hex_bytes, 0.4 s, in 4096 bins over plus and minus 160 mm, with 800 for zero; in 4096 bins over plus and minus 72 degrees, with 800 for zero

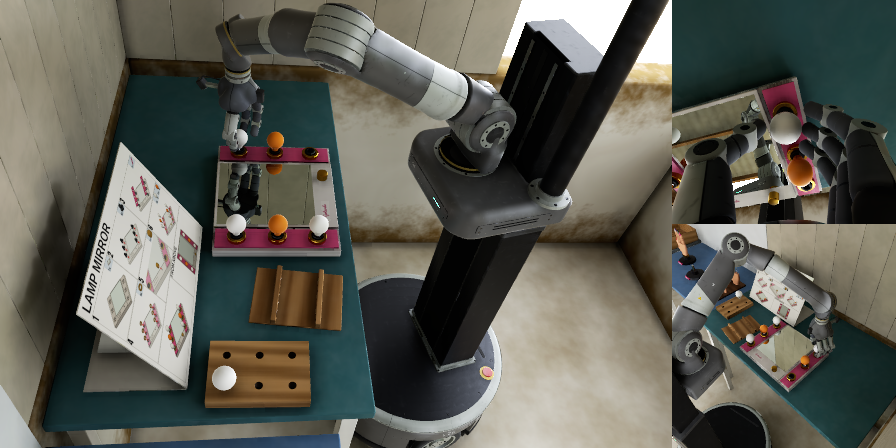R -145 987 1203, 0 100 0, 23 0 97, 48, tips 0 -37 176, 30 34 178, 0 35 178, -30 34 178. Base. Camera 1923, 8 73 68, 99 -11 0

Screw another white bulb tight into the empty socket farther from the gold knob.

7E880F7FE7FE805283AEE800800800800800800800800800800800800800800800
